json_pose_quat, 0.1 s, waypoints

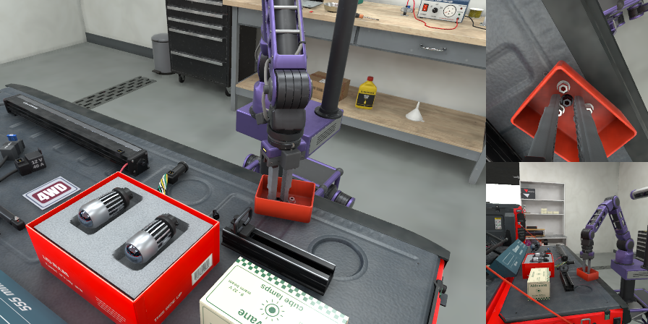R 401 262 888, 0 1 -100, -87 50 0, 18. Camera 936 556 1376, -67 -49 -55, -61 79 3
{"arm": {"position": [0.401, 0.262, 0.888], "rotation": [0.002, -0.500, 0.866, 0.002], "gripper": 0.018}}

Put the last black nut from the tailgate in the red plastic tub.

{"arm": {"position": [0.401, 0.261, 0.902], "rotation": [0.001, -0.500, 0.866, 0.003]}}
